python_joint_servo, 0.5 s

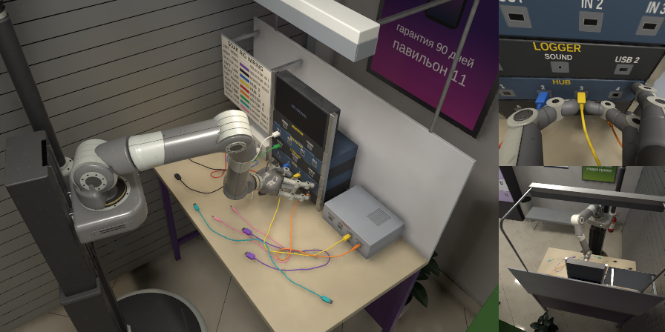R joints 13 75 22 108 14 -79 89, 742 115 101, 93 17 -33, 18 -98 1, 8, tips 0 -17 158, 30 94 176, 0 14 160, -30 95 177. Torso joints 953. Camera 146 -994 1338, 25 68 -69, 94 -35 0
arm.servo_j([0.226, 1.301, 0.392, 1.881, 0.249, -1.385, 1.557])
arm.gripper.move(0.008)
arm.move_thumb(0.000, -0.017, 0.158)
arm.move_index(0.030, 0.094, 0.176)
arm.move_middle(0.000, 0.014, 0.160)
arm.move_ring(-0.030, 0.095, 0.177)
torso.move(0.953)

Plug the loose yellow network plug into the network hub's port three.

arm.servo_j([0.242, 1.284, 0.399, 1.923, 0.257, -1.412, 1.558])
arm.gripper.move(0.018)
arm.move_thumb(0.000, -0.021, 0.157)
arm.move_index(0.030, 0.104, 0.171)
arm.move_middle(0.000, 0.019, 0.160)
arm.move_ring(-0.030, 0.105, 0.172)
